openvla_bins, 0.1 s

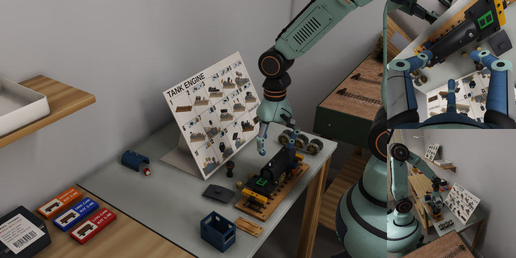R 228 41 1078, 6 85 51, -98 -5 21, 82, tips 0 -50 147, 42 24 146, -42 24 147. Base. Camera 744, -3 -85 -52

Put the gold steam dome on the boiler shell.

125 125 129 127 103 112 148 128 128 128 128 128 128 128 128 128 128 128 128
